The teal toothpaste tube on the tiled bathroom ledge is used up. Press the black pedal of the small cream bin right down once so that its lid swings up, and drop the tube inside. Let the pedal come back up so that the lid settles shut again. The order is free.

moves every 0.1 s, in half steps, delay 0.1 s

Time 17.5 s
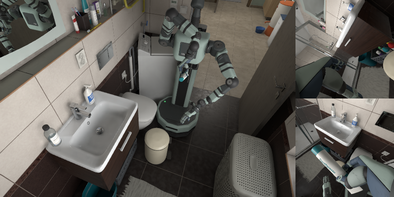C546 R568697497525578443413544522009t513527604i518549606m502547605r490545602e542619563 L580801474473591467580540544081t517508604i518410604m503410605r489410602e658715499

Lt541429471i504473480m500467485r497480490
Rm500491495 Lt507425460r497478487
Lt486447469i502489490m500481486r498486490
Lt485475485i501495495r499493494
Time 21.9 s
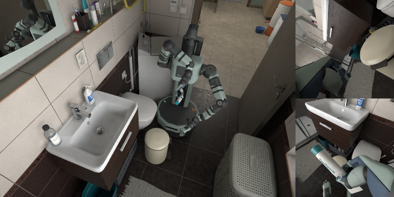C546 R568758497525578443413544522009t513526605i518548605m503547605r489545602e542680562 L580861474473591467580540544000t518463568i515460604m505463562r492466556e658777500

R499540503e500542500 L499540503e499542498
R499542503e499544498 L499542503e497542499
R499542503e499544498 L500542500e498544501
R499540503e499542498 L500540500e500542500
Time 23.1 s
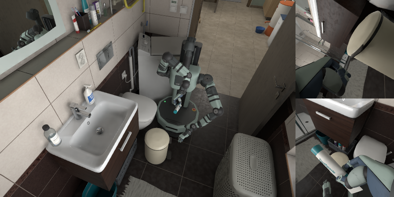C546 R568785497525578443413544522009t513526605i518548605m503547605r489545602e542706562 L580888474473591467580540544000t518463568i515460604m505463562r492466556e658803500

R501540502e500542500 L501540502e500540500
R499538503e500542500 L500538500e500540500
R499534503e499540503 L500534500e504538498
R499526503e498538505 L498526501e506532498
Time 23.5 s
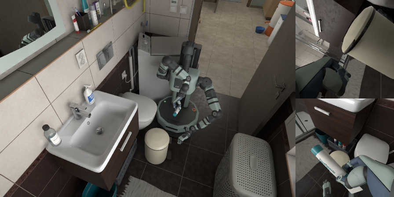C546 R568793497525578443413544522009t513526605i518548605m503547605r489545602e542715562 L580897474473591468580540544000t518463568i515460604m505463562r492466556e658811500

R499520503e499528503 L499520503e503524497
R498512501e500518500 L501512502e500514500
R498506501e499508498 L502506499e500506500
Re499502498 L500502500e498504501
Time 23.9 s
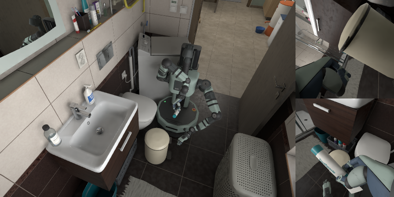C546 R568797497525578443413544522009t513526605i518548605m503547605r489545602e542719563 L580900474473591468580540544000t518463568i515460604m505463562r492466556e659815499

hold
hold
hold
R501500502
R501506502e500508500 L500506500e500508500
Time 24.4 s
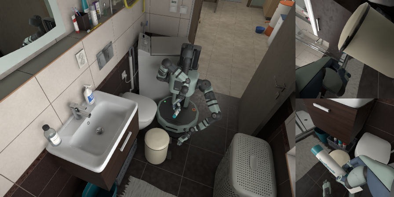C546 R568797497525578443413544522009t513526605i518548605m503547605r489545602e542719563 L580901474473591467580540544000t518463568i515460604m505463562r492466556e659815499

R499516503e499518498 L500516500e500518500
R499528503e497530499 L499528503e500530500
R499538503e499540498 L499538503e498540501
R499548503e498546496 L499548503e496548502
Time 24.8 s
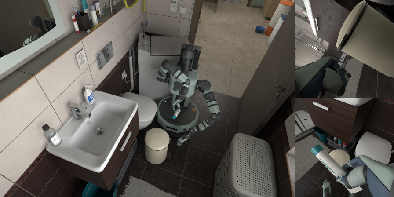C546 R568802497525578443413544522009t513526605i518548605m503547605r489545602e542725563 L580905474473591467580540544000t518463568i515460604m505463562r492466556e659821500

R499552503e500546494 L500552500e494550502
R501548502t504540477i498471482e500544496 L500548500e496546502
R500542500e499542498 L500542500e498542501
R499540503e499542498 L501540502e500542500
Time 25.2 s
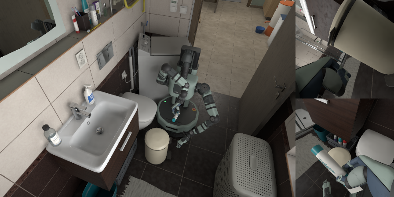C546 R568811497525578443413544522009t513526605i518548605m503547605r489545602e542732562 L580915474473591468580540544000t518463568i515460604m505463562r492466556e658828500

R499538503e498542501 L499538503e500540500
R499540503e498542501 L499540503e500542500
R498538501e500542500 L500540500e500542500
R498540501e500542500 L500540500e500542500
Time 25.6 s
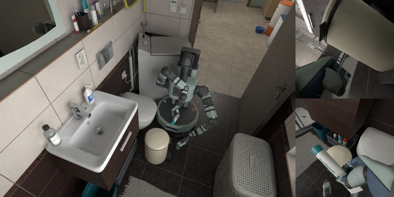C546 R568821497525578443413544522009t513526605i517549605m503547605r489545602e542743562 L580925474473591468580540544000t518463568i515460604m505463562r492466556e658840500

R501542502e500542500 L500540500e500542500
R501544502e499544498 L500542500e500542500
R499540503e497544499 L500542500e500542500
R499540503e497544499 L500542500e500544500
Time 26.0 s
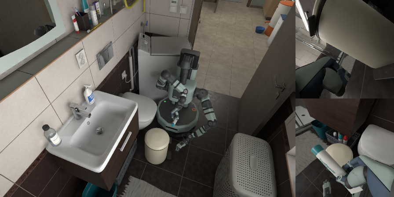C546 R568830497525578443413544522009t513526605i517549605m503547605r489545602e542752562 L580933474473591467580540544000t518463568i515460604m505463562r492466556e658849500

R499540503e500542500 L500540500e500542500
R500540500e500542500 L501540502e500542500
R500540500e500542500 L499540503e500542500
R499540503e500542500 L498538501e500540500
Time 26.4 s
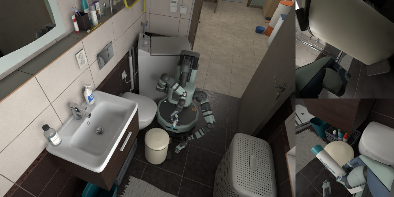C546 R568838497525578443413544522009t513526605i517549605m503547605r489545602e542758562 L580941474473591467580540544000t518463568i515460604m505463562r492466556e658855500

R499532503e499540503 L500532500e504536498
R499520503e499532507 L500522500e506526498
R500510500e500518504 Le504514498
R500502500
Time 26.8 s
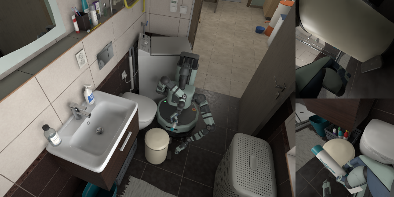C546 R568845497525579443413544522009t513526605i517549605m503547605r489545602e542767563 L580948474473591468580540544000t518463568i515460604m505463562r492466556e659863500

hold
R499500503
hold
hold
L486502503
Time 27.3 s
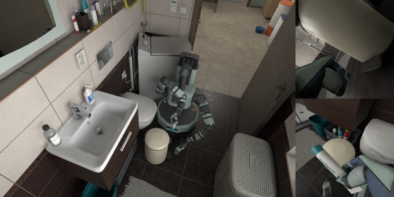C546 R568845497525578443413544522009t513526605i517549605m503547605r489545602e542767563 L580948474473591467580540544000t518463568i515460604m505463562r492466556e659863499

L468504507
L449516512499502498500
L437530515
L445544514
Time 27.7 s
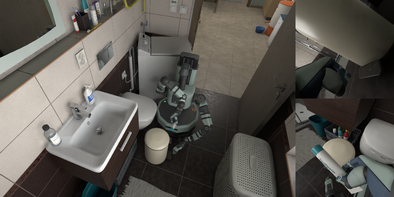C546 R568845497525578443413544522009t513526605i517549605m503547605r489545602e542767563 L572951475473591468581540543000t518463568i515460604m505463562r492466556e654865499

L464552508
L483550505
L493542503
L498532501
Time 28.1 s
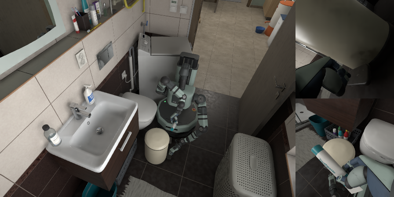C546 R568845497525578443413544522009t513526605i517548605m503547605r489545602e542767563 L565962477473591468581540543000t518463568i515460604m505463562r492466556e642875504

L502528499e491526521
L503532501
L505542502
L505548502
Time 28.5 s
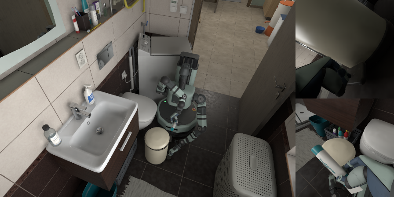C546 R568845498525578443413544522009t513526605i517548605m503547605r489545602e542767563 L565965477471590467580541543000t518463568i515463604m505463562r492466556e641879507

L506550504
L506544504
L505538502
Li500497501
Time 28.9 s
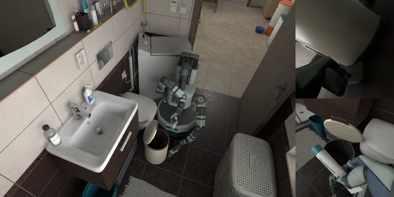C546 R568845497525578443413544522009t513526605i517548605m503547605r489545602e542767562 L565970477472590467580541543000t518463568i515461604m505463562r492466556e639882509

L505522502i499497501
hold
Li499496501
hold
R490510496502502499500t503539477i498470481m502492497
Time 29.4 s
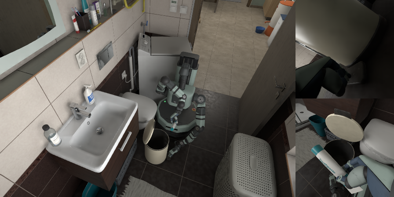C546 R568845497525578443413544522009t513526605i517548605m503547605r489545602e542767562 L565971477471590467580541543000t518463568i515462604m505463562r492466556e638882510

R477522492501506497500 Li499493502
R459540484503512497500 Li499492502
R447554481506516498500t503540477m500493497
R436564476507520497500
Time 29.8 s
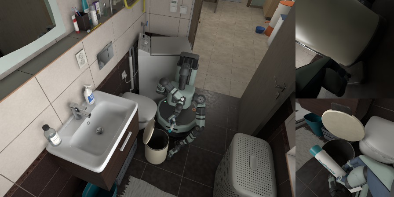C546 R560853494522579444416545530009t512526604i518548605m505547605r489546602e538771557 L565971477471590467580541543000t518463568i515462604m505463562r492466556e638882510

R433570478507522495500 Li499492502
R432572476507522495500 Li499494502
R432572476507522495500
R432572476506522498500 Li499493502
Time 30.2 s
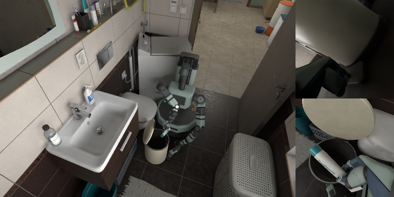C546 R548866490517581445422546543009t511526604i518548605m504547605r489546602e533777550 L565971477471590467580541543000t518463568i515462604m505463562r492466556e638882510

R430572477506522498500
R440570479504520498500t505540477i498471482 Li499492502
R451568486504520500500
R470560495507516501500 Li499493502
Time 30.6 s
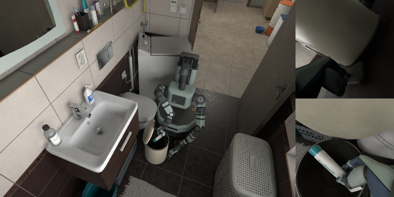C546 R533883485509584446432545558009t511526604i518548605m504547605r489546602e527790540 L565971477471590467580541543000t518463568i515461604m505463562r492466556e638882510

R484552502506514500500
R493540505506510498500
R497528503506508498500
R499514503
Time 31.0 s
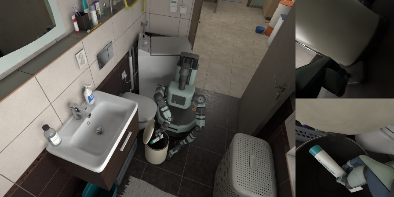C546 R531892486505586449438542566009t511526604i518548605m504547605r489546602e527796536 L565971477471590467580541543000t518463568i515461604m505463562r492466556e638882510

hold
R500500500
hold
Li499492501
Rt506540477 Li499492502
R499500498 Li499491502
Li499491502
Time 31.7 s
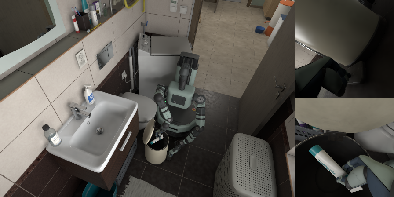C546 R531893486505586450438542566009t512526604i518548605m504547605r489546602e527797536 L565971477471590467580541543000t518463568i515461604m505463562r492466556e638882510

R501502497 Li499490502
Li498490502
R500500500 Li498489502
Li498489502
Rt503527489i499481491m500496498r500496499 Li498488502
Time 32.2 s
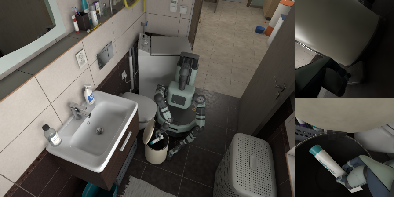C546 R531893485505586450438542566009t512526604i518548605m504547605r489546602e528797536 L565971477471590467580541543000t518463568i515461604m505463562r492466556e638882510

Rt500505499i500497499m500499500r500499500 Li498488502
Rt500499500i500501500m500501500r500501500 Li498487502
Li498487502
Rm500501500r500502500 Li498486502
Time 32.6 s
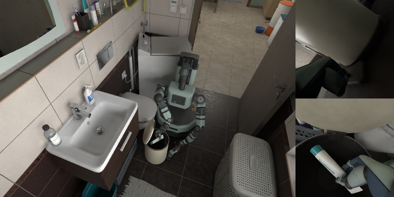C546 R531893485505586450438542566012t512524605i517549606m504548606r489546602e528797536 L565971477471590467580541543000t518463568i515460604m505463562r492466556e638882510

Rt500500499i500500499m500501500r500502500 Li498486502
Rt500497500i500504500m500505500r500505500 L503520501i498486502
Rt500495500i500508500m500508500r500509500 Li498488502
Rt500494500i500510500m500511500r500511500
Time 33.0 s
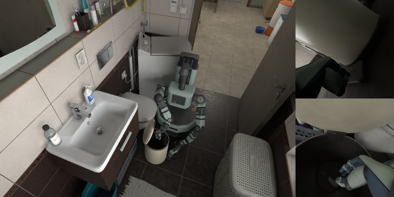C546 R531893485505586450438542566016t512523604i517552605m504551605r489550602e528797536 L565971477472590467580541543000t518463567i514456606m505463562r492466556e638883510

Rt500492500i500511500m499511500r500512500 Li499490501
Rt500491500i500512500m499511500r500513500 Li499491501
Rt500490500i500512500m499511500r500512500 Li499491501
Ri500507500 Li499492501
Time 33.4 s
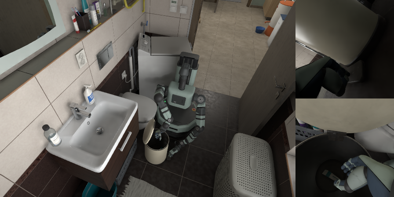C546 R531893485505586450438542566036t512515605i518563605m504563606r489562602e528797536 L565971477471590467580541543000t518463567i514455606m505463562r492466556e638883510

Li499492501
Ri500501500r500502500 Li499493501
Li499493501
Li499494501
hold
Li499494501
Li499494501
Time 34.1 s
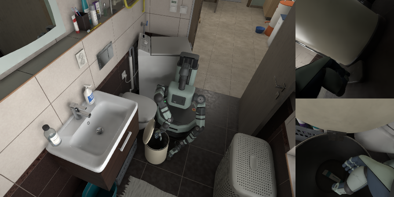C546 R531893485505586450438542566050t512508604i518571605m503570605r489571602e528797536 L565971477471590467580541543000t518463567i514456606m505463562r492466556e638883510

Li499494500
R500494500t500498500i500502500m500503500r500502500 Li499495500
R501480497496496502500t500494500i500506500m500506500r500506500
R507460497493490503500t500491500i500509500m500509500r500509500 Li499495500
R521440498492484501500t500489500i500511500m500511500r500511500
R536428503492480501500t501489500i500511500m500511500r500511500 Li499495500
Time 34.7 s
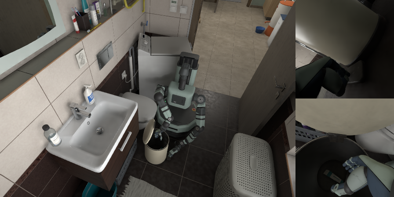C546 R531889485506585448435543563060t512503605i518576605m503576606r489576603e528794537 L565971477471590467580541543000t518463567i514456606m505463562r492466556e638883510

R552424511494478500500t501490499m500510500r500510500
R564428519496480500500i500505499
R571430521496480502500 Li500496500
R572432522495482504500
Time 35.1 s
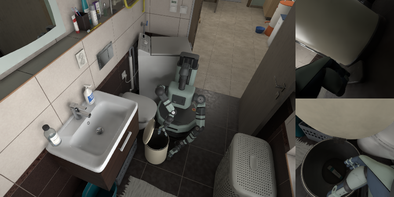C546 R544871487514582445426546549081t513491604i518588605m503589606r489590603e533780547 L565971477471590467580542543000t518463567i514456606m505463562r492466556e638883510

R571432521495482504500 Li500496500
R572430518494480502500 L503516503i500496500
R572430518494480502500 L503510503
R570432519494482502500 L503500503
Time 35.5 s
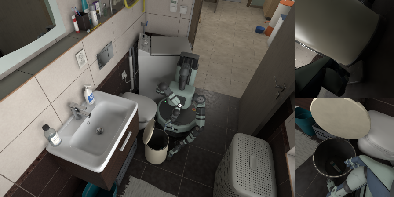C546 R557859491519581444419545538081t513490603i518588605m503589606r489590603e539774553 L565971477471590467580541543000t518463567i514457605m505463562r492466556e638883510

R567436520494484502500 L502486504i500497500
R560444519494484502500 L501470502i500498500
R547456515494488502500 L500460500i499498500
R532470509496492502500 L502456499
